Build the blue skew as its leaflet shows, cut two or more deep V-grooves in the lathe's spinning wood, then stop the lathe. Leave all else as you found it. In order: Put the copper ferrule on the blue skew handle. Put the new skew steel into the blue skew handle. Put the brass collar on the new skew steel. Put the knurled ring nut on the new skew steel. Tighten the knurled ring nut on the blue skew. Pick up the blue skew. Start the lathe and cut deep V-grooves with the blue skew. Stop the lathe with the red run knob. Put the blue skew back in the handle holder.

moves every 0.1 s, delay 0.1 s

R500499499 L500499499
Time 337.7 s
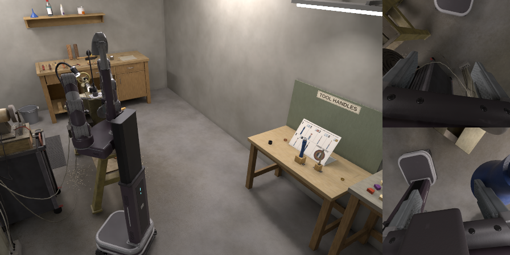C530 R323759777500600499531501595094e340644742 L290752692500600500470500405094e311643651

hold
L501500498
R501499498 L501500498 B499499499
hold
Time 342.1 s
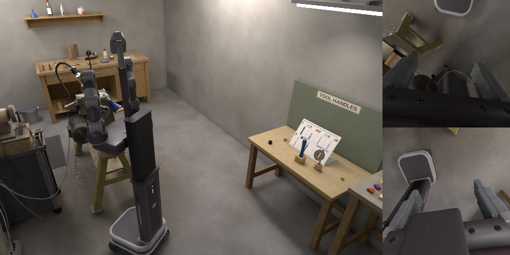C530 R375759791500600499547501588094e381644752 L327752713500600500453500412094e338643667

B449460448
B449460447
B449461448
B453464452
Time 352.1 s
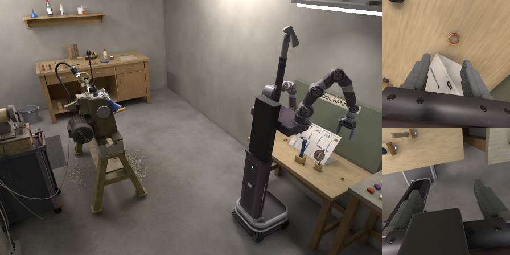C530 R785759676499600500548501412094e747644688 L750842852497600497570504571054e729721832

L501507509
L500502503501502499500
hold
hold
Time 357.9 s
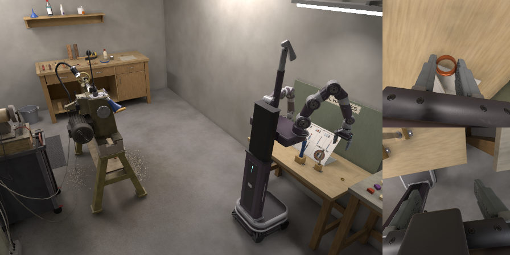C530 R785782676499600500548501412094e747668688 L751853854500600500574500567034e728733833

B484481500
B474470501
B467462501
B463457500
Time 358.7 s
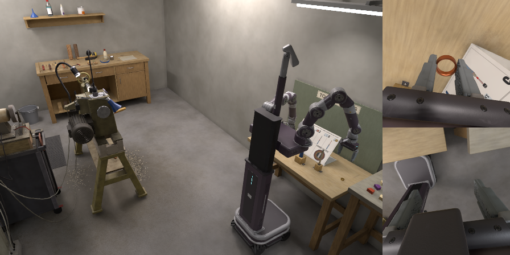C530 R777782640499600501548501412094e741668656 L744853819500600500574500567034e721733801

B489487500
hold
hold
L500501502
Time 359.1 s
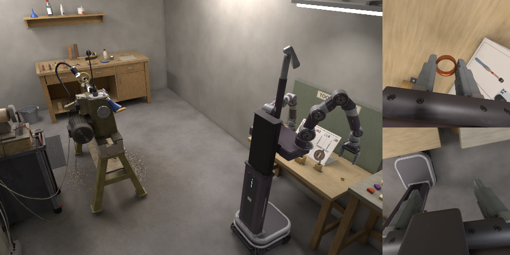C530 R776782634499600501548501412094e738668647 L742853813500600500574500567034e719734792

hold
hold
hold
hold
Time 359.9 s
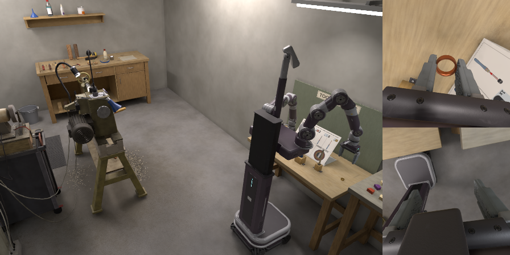C530 R776782635499600501547501412094e739668647 L743853813500600500574500568034e719733792

R506518511507517504500 L504482484500489500500
R510525517509524505500 L506476479500484500500
R512530520511528506500 L507473475499482500500
R513531522512530507500 L508471474499481500500
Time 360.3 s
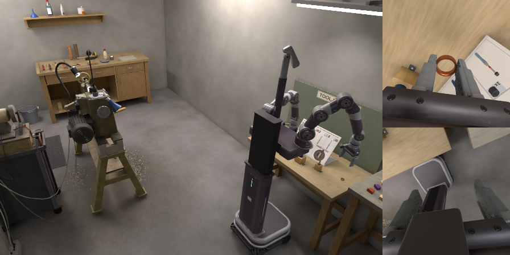C530 R780791641494599512520513403094e748673645 L745845806501600500560499580034e721726788

R513531522511531507500 L508471474499481501500
R514531523511531507500 L507470473499480501500
R514531523511531507500 L507471473499480500500
R514531522510531508500 L507471474499480500500
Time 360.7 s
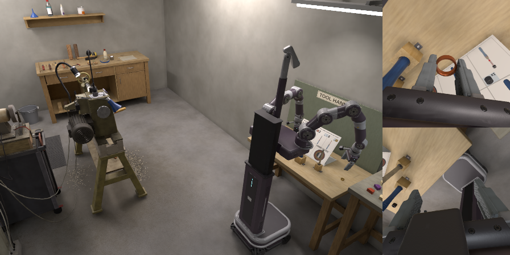C530 R786805650492595531474528408094e761686641 L749832795500600500535500594034e723714780

R515531523510531508500 L508470474499480500500
R516531523510531508477 L508470474499481500500
R516531522510531508500 L507471474499481501500
R516532522511532508469 L507471473499480501500
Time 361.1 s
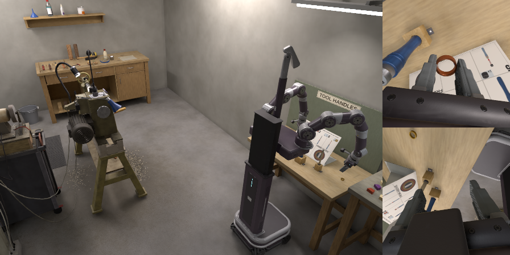C530 R793819660497588547433533434071e771700640 L752820784500600500507500600034e723702771

R517532523511531508500 L506474471499482500500
R517533523510531508500 L506479469500485500500
R518534523511531508500 L504487466500490500500
R519534523511531508500 L502494465499495500500
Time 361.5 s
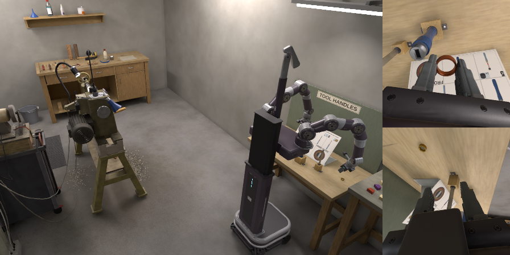C530 R801833670509581558407528475049e777717640 L756810771500600501482499598034e721694761

R520535524512531508500 L501498470
R520536524512531507500 L500500480
R521537524513531505500 L499501490
R521537524514530504500
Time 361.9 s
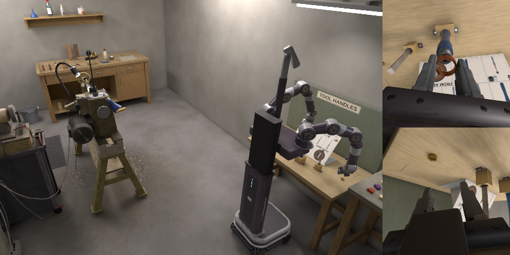C530 R810849680527572563404516522049e781737644 L757810760500600500480500598034e722692753

R520537524515529503500
R520534522515526501500
R515526517512520500500
R510517511508514500500
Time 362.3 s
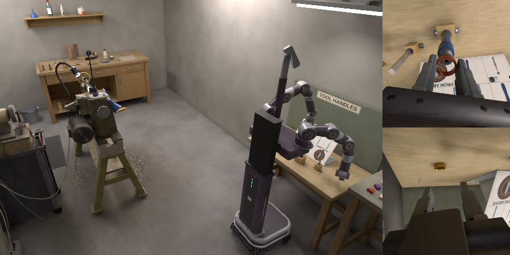C530 R819865690548561563419503559049e779759653 L757810760500600500480500598034e722692753

R505507505504508499500
hold
hold
hold
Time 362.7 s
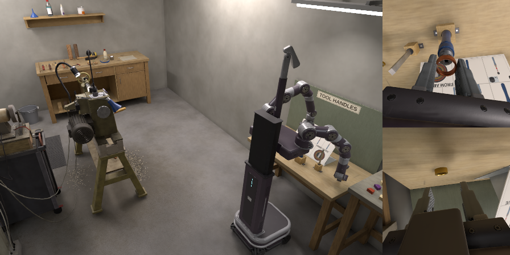C530 R821868691554557561425500566049e776767656 L757810760500600500480500598034e722692753

hold
hold
hold
R499498501 L498499501
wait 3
L498504500
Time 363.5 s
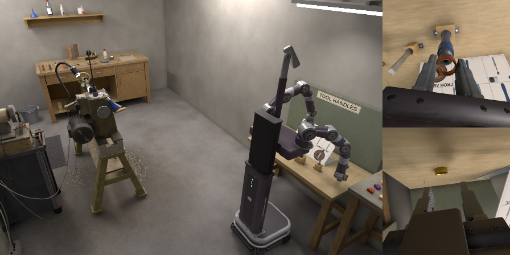C530 R821868692554557561425500566049e776767656 L757810760500600500480500598034e722692753

L498509499
L499511500
L499511500
L499512500
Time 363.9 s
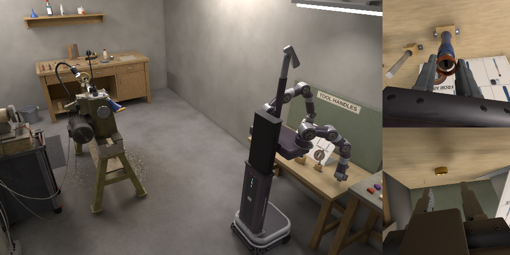C530 R821868692554557561425500566049e776767656 L757814760500600500480500598034e724695753

L498513500
L499511501
L499508501
L499504500
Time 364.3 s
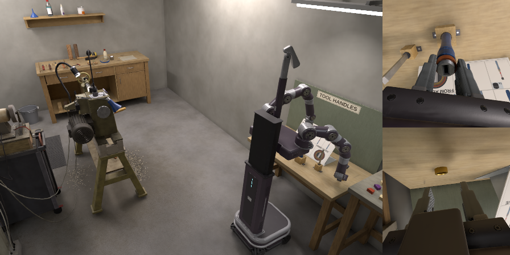C530 R821868692554557561425500566049e776767656 L757819760500600500480500598034e726699754

hold
hold
hold
L498499501500500500510
L498499501500500500507
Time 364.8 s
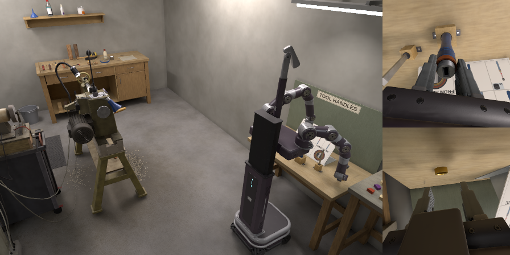C530 R821868692554557561425500566049e776767656 L757820760500600500480500598034e727700754

hold
hold
L499496500
L499490500
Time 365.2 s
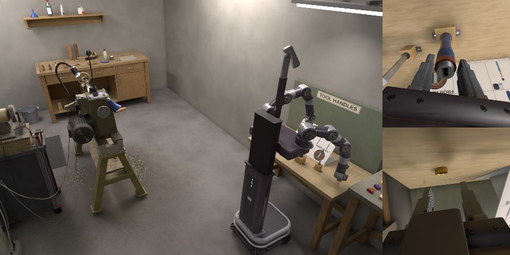C530 R821868692554557561425500566049e776767656 L756820760500600500480500598041e726700754

L499489500
L499493500
hold
hold
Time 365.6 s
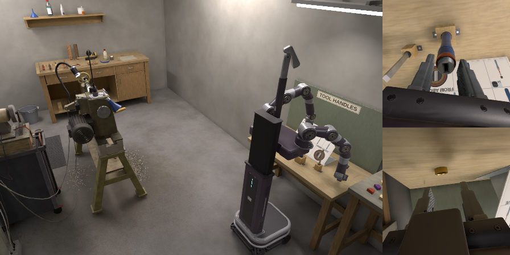C530 R821868692554557561425500566049e776767656 L757817760500600500480500598041e725697753

L499500501500500500488
hold
hold
L498499500
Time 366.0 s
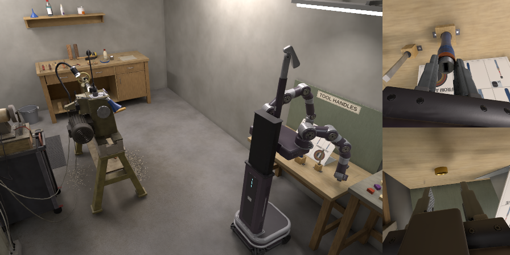C530 R821868692554557561425500566049e776767656 L757817760500600500480500598029e725697753

hold
L499503500
L499506500
L499508500
L498510501
R499499500 L497513501
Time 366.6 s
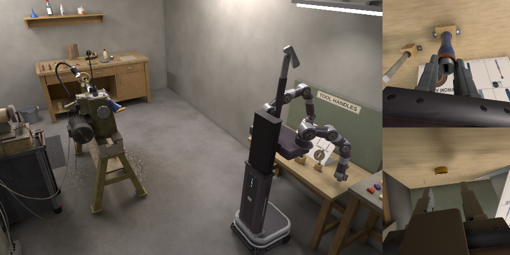C530 R821868691555557561425500566049e776767656 L757818760500600500480500598029e726698753

L497516501
L498516501
L497515500
L496509500
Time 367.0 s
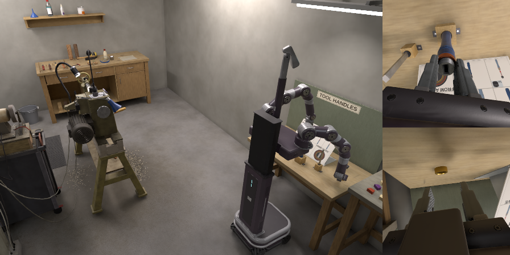C530 R820867691555557561425500566049e776767656 L757818760501600500480500598029e726699754

L501501502500500500500
hold
hold
hold
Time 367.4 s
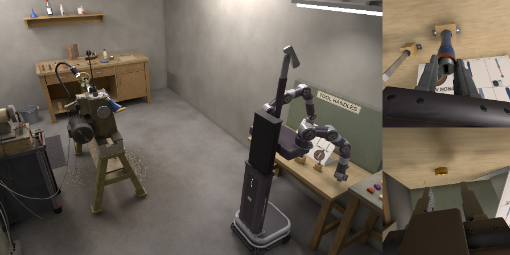C530 R821868691554557561425500567049e776767656 L758818760501600500480500598029e726699753

hold
L498501501
hold
L497500500
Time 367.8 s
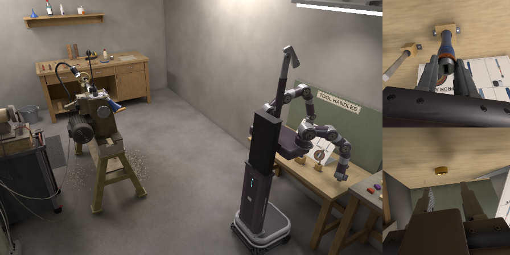C530 R821868691554557561425500567049e776767656 L758818760501600500480500598029e726699754

L494499499
L493498498500500501514
hold
hold
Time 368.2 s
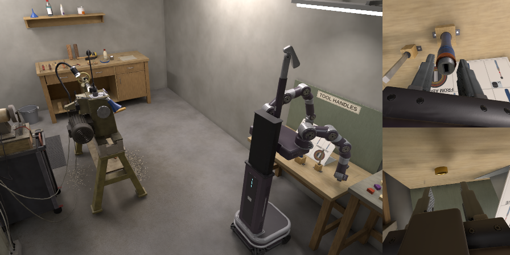C530 R821868691554557561425500566049e776767656 L756818760500600500480500598043e725698753

hold
L499502501
L499506501
L498507500
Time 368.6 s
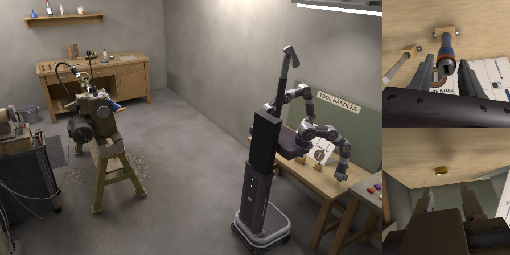C530 R821868691554557561425500566049e776767656 L756818760500600500480500598043e726698753

L498504500
hold
hold
L499499501500500499460
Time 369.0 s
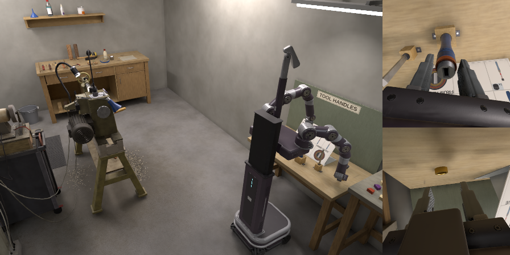C530 R821868691554557561425500566049e776767656 L756820760500600500480500598043e726700753

L499499501500500499460
L499499500499500500465
hold
L499498500500500500500
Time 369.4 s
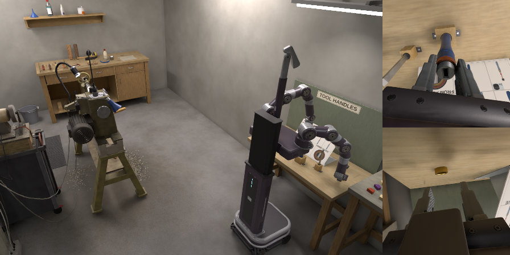C530 R821868691554557561425500566049e776767656 L756820760500600500480500598034e726700754

L499494500
R499499500 L499493500
L498495500
L498497501
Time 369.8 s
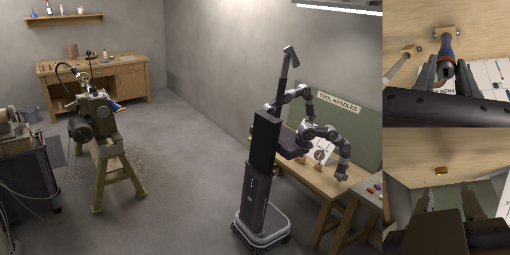C530 R821868691554557561425500566049e776767656 L756818760500600500480500598034e726699753

hold
hold
L499500500
L499503500
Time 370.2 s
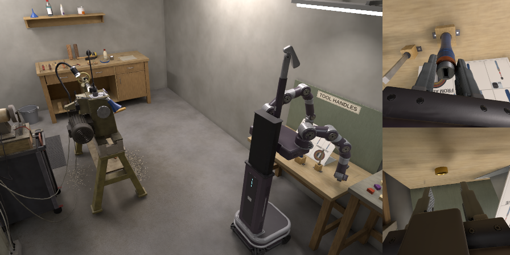C530 R821868691554557561425500566049e776767656 L756818760500600500480500598034e726698753

L498506500500500500524
L498504500
hold
hold
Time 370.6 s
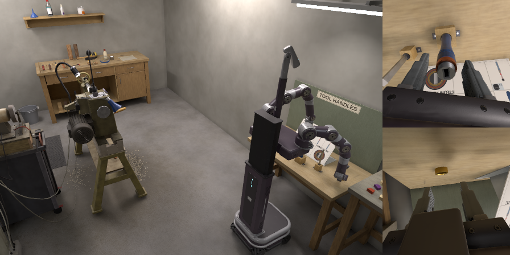C530 R821868691554557561425500566049e776767656 L756820760500600500480500598058e726700754

hold
hold
hold
L499493501
L499485500
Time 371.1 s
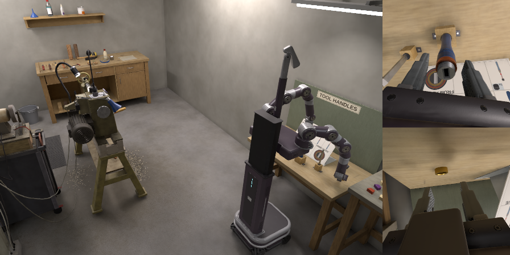C530 R821868691554557561425500566049e776767656 L756820760500600500480500598058e726700754

L499477495500499499500
L500475489500498499500
L504485478501496498500
L509498469501493498478
